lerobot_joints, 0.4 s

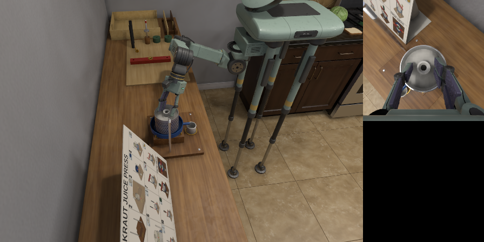R joints 6 109 -70 89 -89 88 41, 684 414 173, 34 34 -88, 71 -70 0, 50. Torso joints 610. Base. Camera 743 1206 907, -11 -69 -71, -99 15 1
{"j1.pos": 6.4, "j2.pos": 109.3, "j3.pos": -70.0, "j4.pos": 88.8, "j5.pos": -89.3, "j6.pos": 88.1, "j7.pos": 40.8, "grip.pos": 41, "t1.pos": 610.5, "forward.pos": 0.0, "left.pos": 0.0, "turn_left.pos": 0.0}

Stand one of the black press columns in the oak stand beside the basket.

{"j1.pos": 7.4, "j2.pos": 111.9, "j3.pos": -66.4, "j4.pos": 88.8, "j5.pos": -86.9, "j6.pos": 91.7, "j7.pos": 41.7, "grip.pos": 41, "t1.pos": 609.5, "forward.pos": 0.0, "left.pos": 0.0, "turn_left.pos": 0.0}
